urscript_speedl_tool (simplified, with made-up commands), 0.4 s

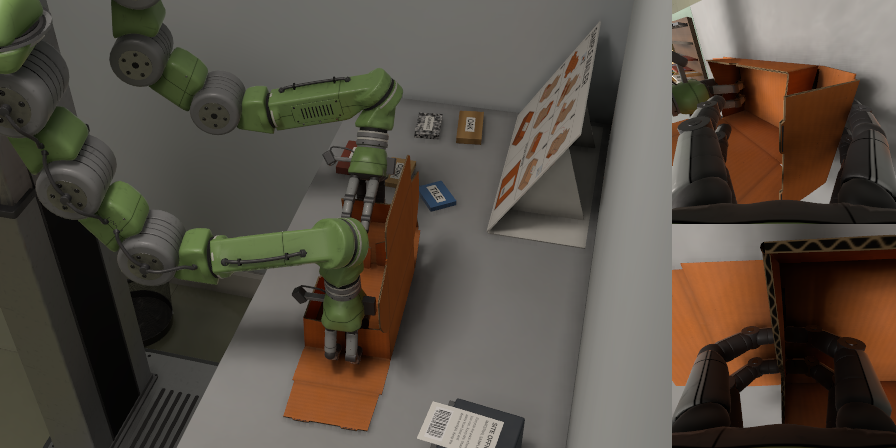R -29 1248 1121, 4 100 -1, 25 0 97, 0, tips 19 -8 128, 18 6 131, -18 7 125, -18 -9 127. L 0 1164 1356, -15 76 -63, 19 64 74, 126, tips 19 75 147, 18 -74 147, -18 -74 147, -18 75 146. Base. Camera 1253, -3 65 76, 100 4 0

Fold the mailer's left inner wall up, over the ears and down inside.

right: speedl(in_tool([0.000, 0.000, 0.000, 0.00, 0.00, 0.00]), a=5)
right: rq_move(255)
right: set_thumb([0.000, 0.000, 0.000])
right: set_index([0.000, 0.000, 0.000])
right: set_middle([0.000, 0.000, 0.000])
right: set_ring([0.000, 0.000, 0.000])
left: speedl(in_tool([-0.002, -0.086, -0.016, 0.28, 0.01, -0.01]), a=5)
left: rq_move(50)
left: set_thumb([0.000, -0.040, 0.012])
left: set_index([0.000, 0.060, 0.015])
left: set_middle([0.000, 0.062, 0.015])
left: set_ring([0.000, -0.060, 0.016])
set_base([0.000, 0.000, 0.000])
